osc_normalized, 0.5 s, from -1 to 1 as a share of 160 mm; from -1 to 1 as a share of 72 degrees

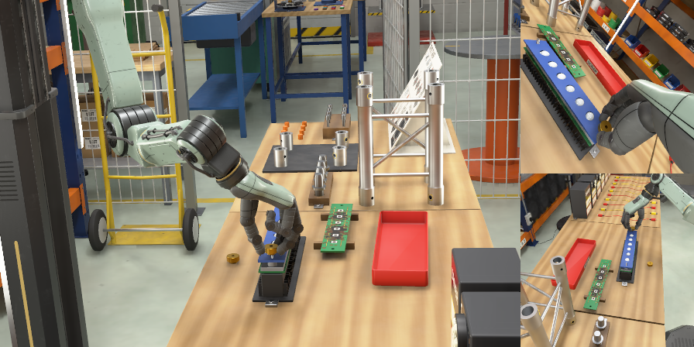R 481 -369 109, -1 0 -100, 94 34 -1, 17, tips 20 37 148, 31 73 150, 8 74 150, -14 52 68. Camera 616 -1909 736, -9 95 -30, 100 8 -6

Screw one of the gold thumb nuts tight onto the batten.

[0.001, 0.004, -0.027, 0.004, 0.000, -0.297, 0.97, 0.000, 0.000, 0.000, 0.000, 0.000, 0.000, 0.000, 0.000, 0.000, 0.000, 0.000, 0.000]
